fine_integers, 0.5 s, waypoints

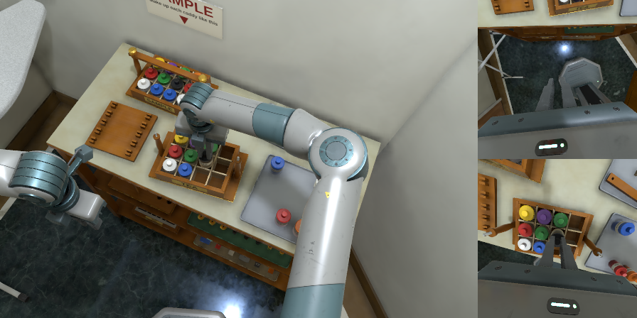R 652 -41 109, 0 0 -100, -17 -98 0, 14. L 393 181 247, 0 0 -100, -23 -97 0, 17. Base. Camera 175 -137 1087, 43 0 -90, 7 -100 3
65158,-4140,10893,31257,-2746,32,1445,39252,18060,24722,31211,-3580,-4,1702,0,0,0

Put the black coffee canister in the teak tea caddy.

65199,-4205,7887,31311,-2755,75,0,39234,18045,24729,31225,-3582,-5,1702,4,-5,4
